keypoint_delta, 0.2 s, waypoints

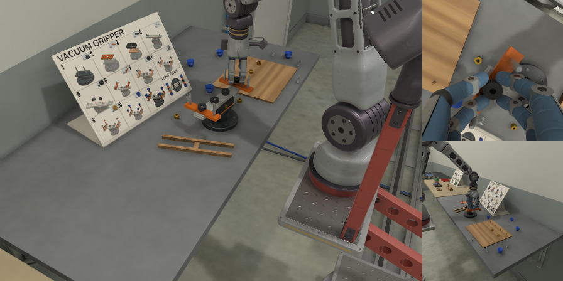R 84 629 1061, 0 100 0, -1 0 -100, 9, tips 19 -12 147, 18 12 146, -18 13 147, -18 -12 147. Base. Camera 750, 0 65 76, 100 0 0

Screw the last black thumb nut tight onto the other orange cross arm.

R500500500500500495500500504t500504500i500498500m500496500r500503500 B500500500
